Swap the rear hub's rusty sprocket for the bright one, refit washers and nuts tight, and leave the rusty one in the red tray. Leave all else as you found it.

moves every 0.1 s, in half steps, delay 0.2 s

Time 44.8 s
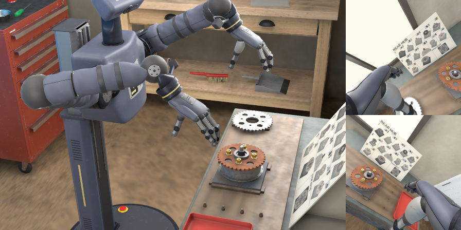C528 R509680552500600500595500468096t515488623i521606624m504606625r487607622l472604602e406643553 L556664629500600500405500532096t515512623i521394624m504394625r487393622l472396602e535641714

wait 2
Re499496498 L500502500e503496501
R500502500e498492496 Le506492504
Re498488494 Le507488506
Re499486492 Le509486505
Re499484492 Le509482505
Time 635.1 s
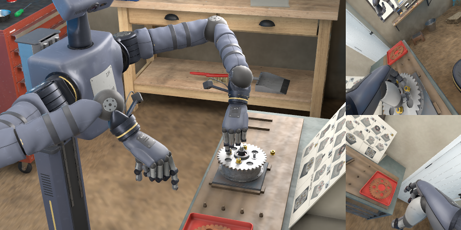C528 R484680502500600500591500458056t515499625i515595626m506544574r490540565l478539559e387649485 L536713588500600500534500594010t515471624i515435626m506457574r490460566l479461560e533651686

hold
hold
hold
hold
L501502502
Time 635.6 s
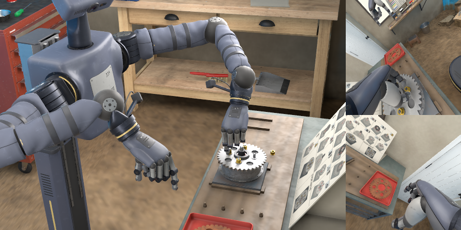C528 R484680502500600500591500458056t515499625i515595626m506544574r490540565l478539559e387649485 L536712588500600500535500594010t515471624i515435626m506457574r490460566l479461560e533651686

hold
hold
hold
L500508500t500497501i501506500
L500512500
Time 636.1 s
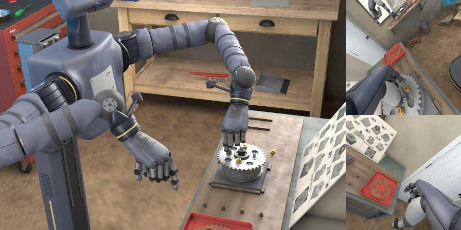C528 R484680502500600500591500458056t515499625i515595626m506544574r490540565l478539559e387649485 L536713588500600500535500594010t515471624i515435626m506457574r490460566l479461560e533651686

L500510500500502500500t500496500i501506500
Lt499494500i500504500
L500500500i500501500
L500500500500504500500t500495500
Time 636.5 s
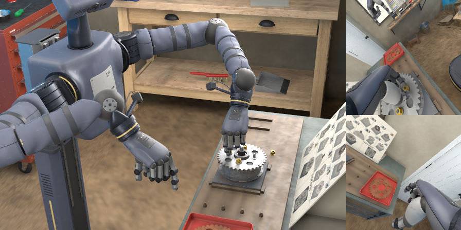C528 R484680502500600500591500458056t515499625i515595626m506544574r490540565l478539559e387649485 L536714588500600500536500593003t515466625i516440626m506457574r490460566l479461560e533652686

L500500500500514500500t501493498i502510497l500500499
L500500500500528500500t502481492i504523491m500500497r500499498l500500498
L500500500500544500500t503470485i506534483r500500497l501500497
L500500500500556500500t504468483i506535480m500500497e507514460
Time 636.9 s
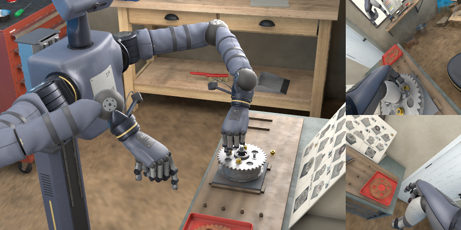C528 R484680502500600500591500458056t515499625i515595626m506544574r490540565l478539559e387649485 L537714588500600500549500587000t515464624i518442626m506457573r490460565l479461558e533654684

L498500501500562500500t504467483i504535480m500500497r500500497l501499497
L500500500500562500500t505467484m500500497r500500497
L502498499500550500500i507534481m500500497l500500498
L500498500502536499500m500500497r500500497l500500498
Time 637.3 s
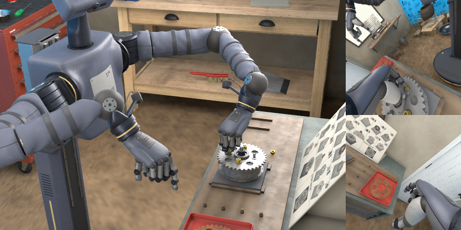C528 R484680502500600500591499458056t515499625i515595626m506544574r490540565l478539559e387649485 L536715588500600499579500561000t515464624i516443626m506457569r490460562l479460555e535658674

L501500502502520499500
Lm500500497r500500497l500499498
hold
Lm500500497r499499498l500499498
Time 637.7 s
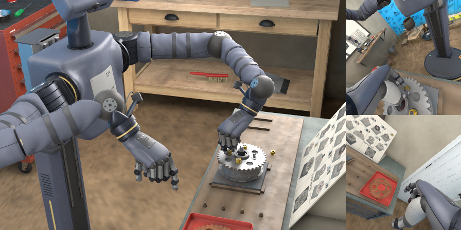C528 R484680502500600500591500458056t515499625i515595626m506544574r490540565l478539559e387649485 L536715588500600500589500546000t516464624i516443626m506456566r491460558l479460553e535659669

L501498502t502474489i505527488
L501492502t501491497i502510497m500500501r500500501l500500501
L501488502t500501500i500499500
L500488500t500502500i500499499
L500490500500496500500t500504500i500498499e500490504
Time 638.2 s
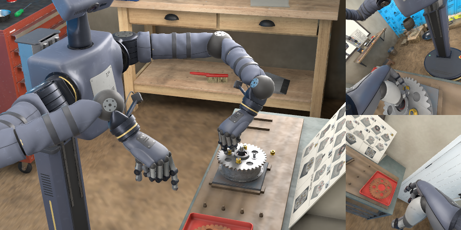C528 R484680502500600500591500458056t515499625i515595626m506544574r490540565l478539559e387649485 L536714588500600500588500547001t516464624i516441626m506456565r490460558l479460552e535658669

L498498501500480500500t500505500i499497499e498492520
L500502500500462500500t499506500i499494500m500501503r500500502l500500502
L501502502500444500500t499504500i499496500m500500505l500500503e495488554
L501498502500432500500t499502500r500499504l500500503
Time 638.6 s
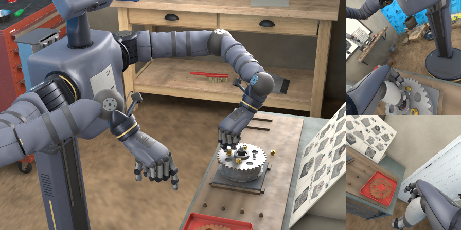C528 R484681502500600500591500458056t515499625i515595626m506544574r490540565l478539559e387649485 L536713588500600500581500559008t516470624i515437625m506457566r490460559l478460553e535657673

L498498501498434501500m500499504r500500504l500500503
L497500499498444501500m500500502r500500504
L500500500500462500500m500500502l500500502e494478522
L500500500500476500500m500500502r500500502
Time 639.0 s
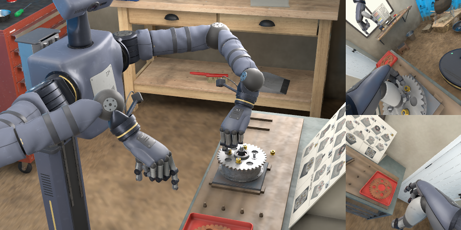C528 R484680502500600500591500458056t515499625i515595626m506544574r490540565l478539559e387649485 L536713588500600500545500589011t515472624i515435625m507456572r491460564l478460557e533653684

Lm500500502l501501502
L500498500499496498500
hold
L501500502500500500500
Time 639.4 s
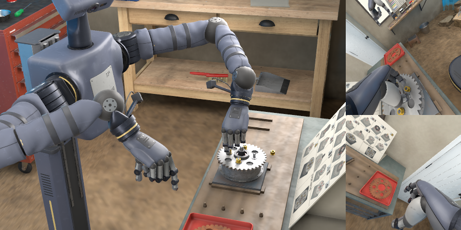C528 R484680502500600500591500458056t515499625i515595626m506544574r490540565l478539559e387649485 L536713588500600500535500594011t515472624i515435625m507457573r491460566l479460559e533651686

L500500500500496500500
L500500500500476500500
L498500501500454500500
L498498501500442500500
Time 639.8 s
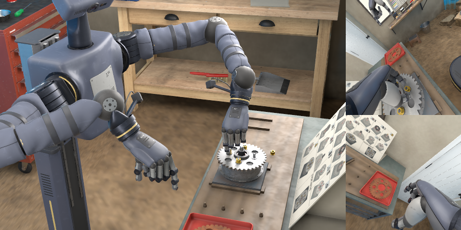C528 R484680502500600500591500458056t515499625i515595626m506544574r490540565l478539559e387649485 L537713588500600500527500596011t515472624i515435625m507457574r491460566l479461560e532649687

L498498501500444500500e491450504
L500498500498464501500
L499500498
hold
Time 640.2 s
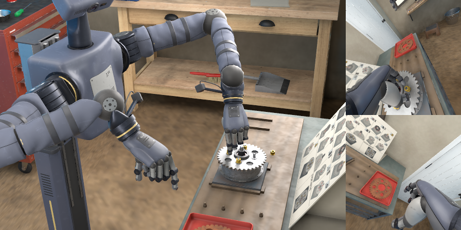C528 R484680502500600500591500458056t515499625i515595626m506544574r490540565l478539559e387649485 L536713588500600500492500600011t515472624i515435625m507457574r491460566l479461560e531641688

hold
L500506500t500496500i501504500
L500512500t500495500i501505500
L500510500502502499500
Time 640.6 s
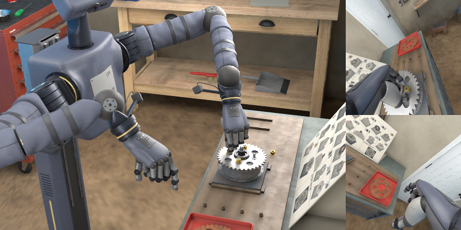C528 R484680502500600500591500458056t515499625i515595626m506544574r490540565l478539559e387649485 L536713588500600500490500599011t515472624i515435625m507457574r491460566l479461560e531641688

Lt500496500i500505500
L500500500500502500500t500496500i500505500
L500500500500504500500t499501500i500505500
L500500500500514500500t500494498i501506498
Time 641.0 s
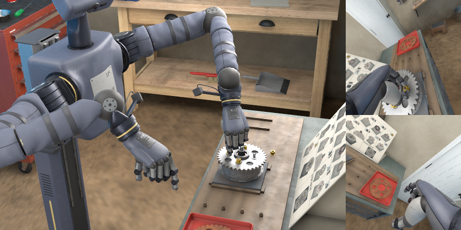C528 R484680502500600500591500458056t515499625i515595626m506544574r490540565l478539559e387649485 L536714588500600500491500600003t515467625i516441626m507457574r491460566l479461560e531642688

L500500500500528500500t502481493i504518492m500500498r499500498l500500498
L501500502500544500500t504469486i506529485m500500497r500500497
L501500502500556500500t504467484i506531483m500500497l501500497
L498500501500562500500t503467484i505532482m500500497r500500497e510538476
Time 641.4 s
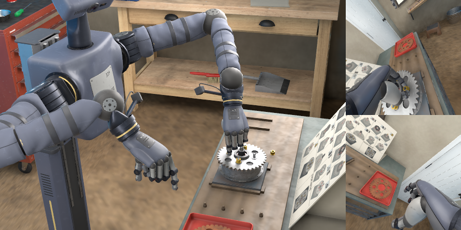C528 R484680502500600500591500458056t515499625i515595626m506544574r490540565l478539559e387649485 L537715587500600500511500599000t516465624i518443625m507457572r490460564l479461558e532647687

L498498501500562500500t501468485m500500497r500500497l501500498
L498498501498552501500m500500497l500500498
L498500501498538501500m500500497r500500497l500500498
L499500503500520500500
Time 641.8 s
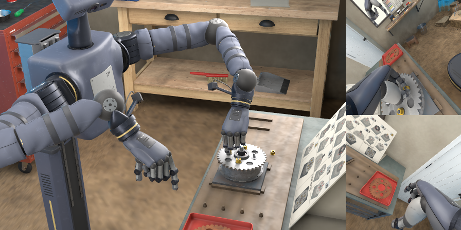C528 R484680502500600500591500458056t515499625i515595626m506544574r490540565l478539559e387649485 L537715587500600500552500586000t519464624i516443625m507456568r491460561l479461555e534654682

Lt498469484m500500497r500500497l500499498
hold
Lt497469485m500500497r499499498l500499498
L499498503t497476490i505525488
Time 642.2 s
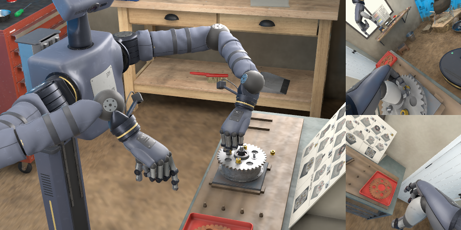C528 R484680502500600500591500458056t515499625i515595626m506544574r490540565l478539559e387649485 L537715587500600499559501581000t520464624i516443625m507456566r491460558l479460553e534655681

L498492501t499492498i502509497m500500501r500500501l500501500
L498486501t500501500i500499500l500501501
Lt500502500i500498500
L499490503500496500500t500503499i499497499
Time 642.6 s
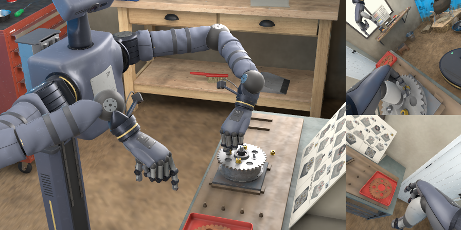C528 R484681502500600500591500458056t515499625i515595626m506544574r490540565l478539559e387649485 L537714587500600500559500581002t520466624i516441626m507456565r490460558l478460553e534655681

L499498503502480499500t500504500i499496500e498484510
L500502500502462499500t498504500i499495500m500500502r500500502l500500503
L500500500500442500500t497503500m500500504
L501500502500430500500t496502500m499500504r500499504e489456531
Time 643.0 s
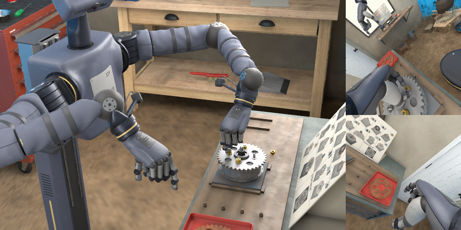C528 R484680502500600500591500458056t515499625i515595626m506544574r490540565l478539559e387650485 L536713588500600501551500586007t520469624i515438625m507456566r491460559l478460553e533652683

L500498500499436498500m499499504r500500504l500500502
L497498499497446499500m499499503r500500504
L497500499498460501500m500500502l500500502
L500500500500474500500m500500502r499500502e495474498
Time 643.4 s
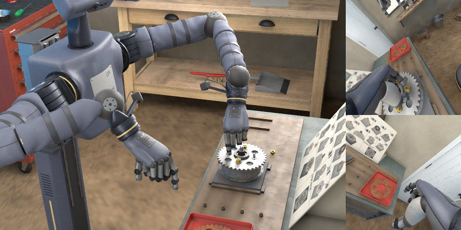C528 R484680502500600500591499458056t515499625i515595626m506544574r490540565l478539559e387649485 L537713588500600500506500600011t516471624i515435625m506456570r491460563l478460557e531643688

L501500502500488500500m500500502l501500502
Lm500500502
L500500500
Lm500500501
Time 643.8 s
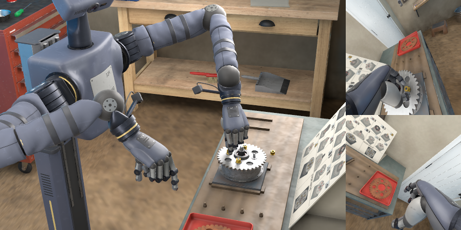C528 R484680502500600500591500458056t515499625i515595626m506544574r490540565l478539559e387649485 L536713588500600500490500599011t516471624i515435625m506456573r490460566l479461559e531640688

hold
hold
L500500500500518500500
L500500500500536500500
L501500502500544500500
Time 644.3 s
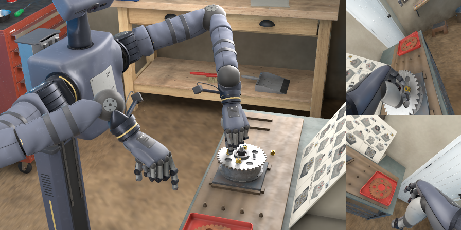C528 R484680502500600500591500458056t515499625i515595626m506544574r490540565l478539559e387649485 L536713588500600500495500600011t516471624i515435625m506456574r490460566l479461559e531641688

L500500500500542500500
L500498500500526500500
hold
hold
